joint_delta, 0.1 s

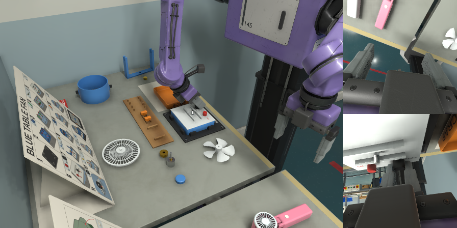R joints 121 -8 17 102 27 -63 39, 324 -80 58, -60 13 -79, -20 -98 0, 20. L joints 164 17 -9 123 -10 -46 16, 409 335 207, 0 0 -100, 0 -100 0, 94. Torso joints 784. Base. Camera 947 517 668, -50 -61 -61, -77 63 0

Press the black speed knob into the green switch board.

R495500496495498500499480 L498499502498501499501500 B500500500
